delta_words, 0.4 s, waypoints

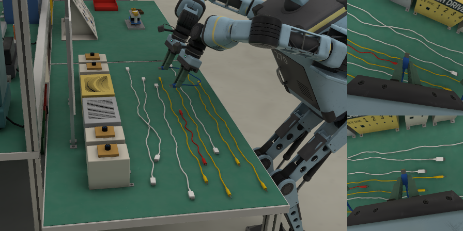R 1 749 1942, -39 91 -14, -33 1 95, 15. L 51 749 1764, -40 90 -16, -34 1 94, 15. Base. Camera 868, 2 45 89, 100 -5 0

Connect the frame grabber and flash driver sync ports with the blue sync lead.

R right 0 cw 1 close 15 L right 0 close 15 B562562472
